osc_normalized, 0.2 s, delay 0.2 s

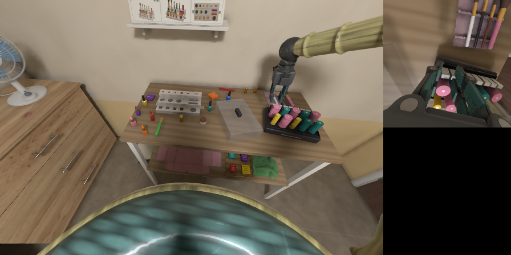R 782 -322 120, -8 -16 -98, -10 -98 17, 29. Camera 126 12 581, 63 11 -77, 18 -98 0

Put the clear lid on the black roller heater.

[-0.132, 0.233, 0.028, 0.063, -0.020, 0.151, 0.48]
